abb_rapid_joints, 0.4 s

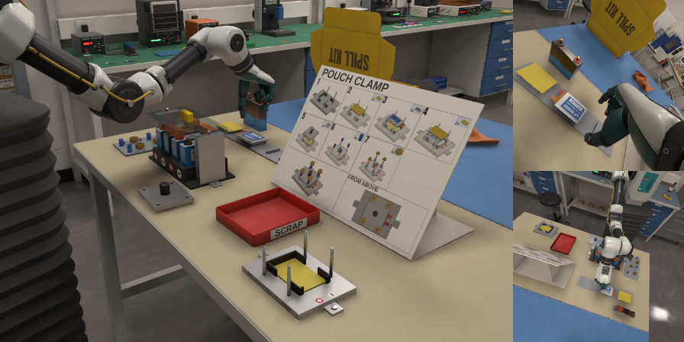R joints 46 0 68 -3 -76 5, 665 -240 114, -1 0 -100, 100 -10 -1, 46, tips 15 5 125, 15 88 126, 6 44 74, -10 40 66, -21 39 59. Torso joints 365. Base. Camera -345 -1136 514, 69 61 -40, 66 -75 -1
MoveAbsJ [45.8,0.0,68.2,-3.4,-75.9,5.2], vmax, fine, tool0;
g_MoveTo 45.9;
Set_thumb [14.8,5.1,124.5];
Set_index [14.6,88.2,125.5];
Set_middle [6.2,43.8,74.2];
Set_ring [-9.9,40.0,65.7];
Set_little [-21.2,39.1,59.1];
Set_torso [365.4];
Set_base [0.0,0.0,0.0];

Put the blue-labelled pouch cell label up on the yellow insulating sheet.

MoveAbsJ [49.6,-5.3,51.2,-15.4,-63.9,19.3], vmax, fine, tool0;
g_MoveTo 46.2;
Set_thumb [14.8,4.9,124.5];
Set_index [14.6,88.6,125.5];
Set_middle [6.2,43.8,74.3];
Set_ring [-10.0,39.9,65.7];
Set_little [-20.9,39.1,59.1];
